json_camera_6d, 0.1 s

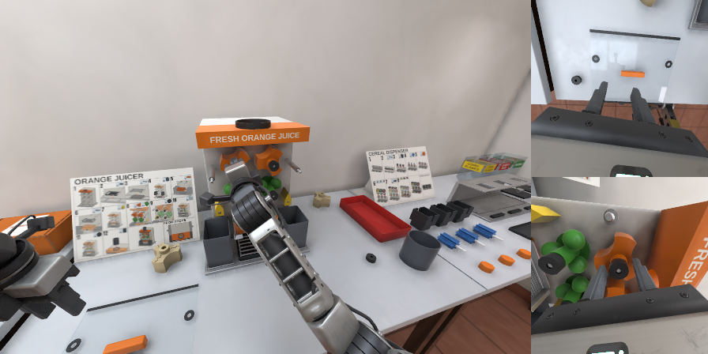R -80 -22 509, -26 -41 87, -30 -82 -48, 46. L -368 236 318, -1 83 55, 100 -4 8, 42. Base. Camera 542, 0 -91 -42
{"right": {"position": [-0.080, -0.022, 0.509], "rotation": [-0.915, 0.392, -0.093, -0.303, -0.823, -0.480], "gripper": 0.046}, "left": {"position": [-0.368, 0.236, 0.318], "rotation": [-0.093, -0.550, 0.830, 0.996, -0.043, 0.083], "gripper": 0.042}, "base": [0.000, 0.000, 0.000]}

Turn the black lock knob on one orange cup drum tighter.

{"right": {"position": [-0.079, -0.022, 0.509], "rotation": [-0.915, 0.391, -0.093, -0.303, -0.824, -0.479], "gripper": 0.006}, "left": {"position": [-0.368, 0.236, 0.318], "rotation": [-0.093, -0.550, 0.830, 0.996, -0.043, 0.083], "gripper": 0.042}, "base": [0.000, 0.000, 0.000]}
